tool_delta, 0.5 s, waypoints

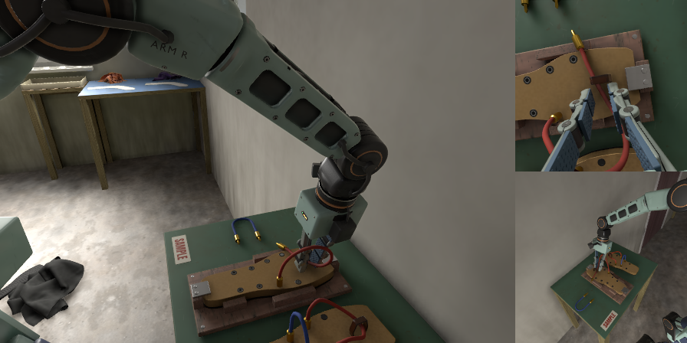R 100 430 476, -12 96 27, 92 0 40, 22. Base. Camera 1251, 0 44 90, 100 0 0

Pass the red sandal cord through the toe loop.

R511501474505489477505 B500500500
